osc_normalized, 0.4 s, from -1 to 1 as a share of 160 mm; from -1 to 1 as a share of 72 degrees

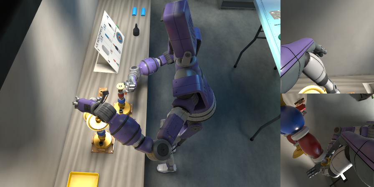R 384 2 270, 69 59 43, -64 77 -2, 13, tips 15 26 124, 15 63 125, 7 45 62, -10 43 56. L 517 230 475, 7 -76 -64, -100 -9 0, 96, tips 15 12 123, 21 -106 124, 4 -106 125, -13 -107 122. Base. Camera 241 951 1522, 2 -59 -81, -100 -5 2

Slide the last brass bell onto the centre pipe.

[0.001, 0.000, -0.083, 0.000, 0.000, 0.000, 1.00, 0.000, 0.000, 0.000, 0.000, 0.000, 0.000, 0.000, 0.000, 0.000, 0.000, 0.000, 0.000, 0.000, 0.000, 0.000, 0.000, 0.000, 0.000, -1.00, 0.000, 0.000, 0.000, 0.000, 0.000, 0.000, 0.000, 0.000, 0.000, 0.000, 0.000, 0.000, 0.000, 0.000, 0.000]
